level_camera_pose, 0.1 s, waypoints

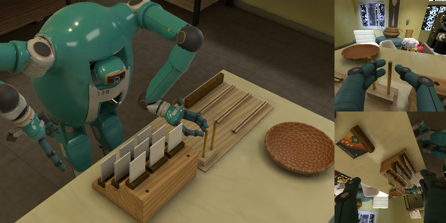R -272 931 930, 46 88 14, -31 1 95, 126, tips 0 -75 146, 12 74 147, -12 74 147. L 184 1109 1229, 88 22 -42, -43 0 -90, 19, tips 0 19 146, 12 -18 146, -12 -18 147. Base. Camera 2025, 3 64 77, 100 -5 0
R432733482546588514469501595126t500500500i500500500m500500500 L546777557588522458457500410019t500500500i500500500m500500500 B500500500

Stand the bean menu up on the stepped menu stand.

R432733483545588513470501595126 L548779556588523459458500409015t500496500i500504500m500504500 B500500501
